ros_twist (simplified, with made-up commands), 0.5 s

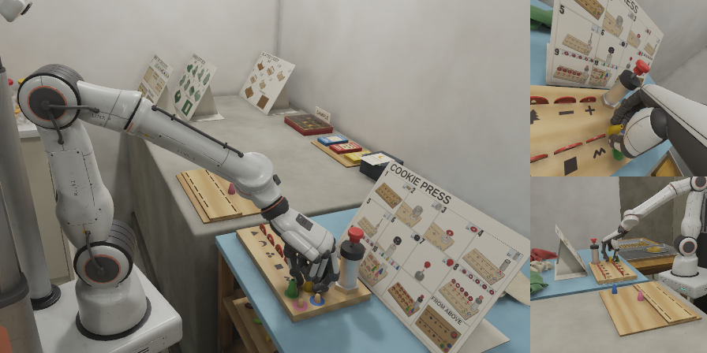R 424 -279 869, 1 -6 -100, 50 -86 5, 21, tips 21 45 176, 34 87 179, 9 87 178, -15 60 81, -31 59 73. Base. Camera -196 -792 1520, 60 67 -44, 76 -65 6

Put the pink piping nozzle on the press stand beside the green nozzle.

twist: {linear: {x: 0.005, y: 0.019, z: 0.060}, angular: {x: 0.00, y: 0.00, z: 0.05}}
gripper: {position: 0.028}
thumb: {thumb_x: 0.002, thumb_y: 0.003, thumb_z: 0.000}
index: {index_x: 0.000, index_y: -0.005, index_z: -0.001}
middle: {middle_x: 0.000, middle_y: -0.002, middle_z: 0.000}
ring: {ring_x: 0.000, ring_y: -0.003, ring_z: 0.014}
little: {little_x: 0.000, little_y: -0.001, little_z: 0.010}
cmd_vel: {linear: {x: 0.000, y: 0.000}, angular: {z: 0.000}}
